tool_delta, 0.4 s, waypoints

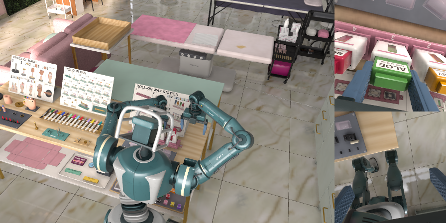R 176 1076 1173, 0 100 0, 95 0 -32, 110. L 3 1335 1480, -1 100 -1, -95 0 32, 49. Base. Camera 1466, 2 63 77, 100 -4 0

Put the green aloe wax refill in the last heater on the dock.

R500500500 L500500510499499501492 B500500501
